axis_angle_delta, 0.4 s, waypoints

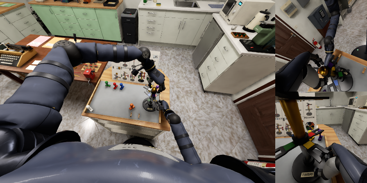R 444 -93 29, 22 58 -78, 94 -34 1, 22, tips 18 21 124, 16 72 125, 6 44 73, -10 41 65, -21 40 59. L 458 -51 240, 0 -1 -100, 43 90 -1, 42, tips 15 -18 124, 24 -75 125, 7 -75 125, -10 -40 63, -22 -40 58. Base. Head 8 57. Camera 118 10 716, 54 8 -84, 14 -99 0

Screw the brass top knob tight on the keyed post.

right position: -0.2 0.0 0.4; rotation: -0.26 0.96 0.08 0.8; gripper: 2.4; thumb: -0.3 -0.1 0.0; index: -0.1 0.1 0.0; middle: 0.0 0.0 0.0; ring: 0.0 0.0 -0.1; little: 0.0 0.0 0.0
left position: 1.1 -0.5 0.3; rotation: 0.71 0.11 -0.70 0.7; gripper: 4.2; thumb: 0.0 0.0 0.0; index: 0.0 0.0 0.0; middle: 0.0 0.0 0.0; ring: 0.0 0.0 0.2; little: 0.0 0.0 0.1
base: 0.0 0.0 0.0
